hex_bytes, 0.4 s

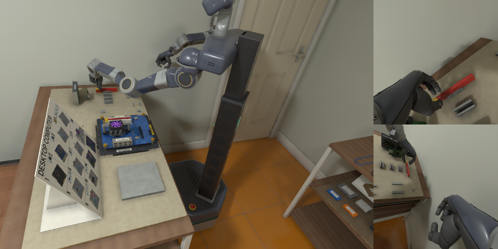R -75 615 1463, 0 100 0, -91 0 42, 9, tips 17 30 107, 18 65 108, 7 43 74, -10 41 66, -21 39 59. L -463 745 1337, -3 100 8, 34 8 -94, 17, tips 15 -31 125, 24 -63 125, 6 -63 125, -10 -41 66, -21 -39 60. Base. Camera 797, 8 58 81, 99 -14 0

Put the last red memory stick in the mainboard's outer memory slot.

800800800800800800E848008008008008008008008008008008008008008008007FA80986E800800800D2B800800800800800800800800800800800800800800800800800800
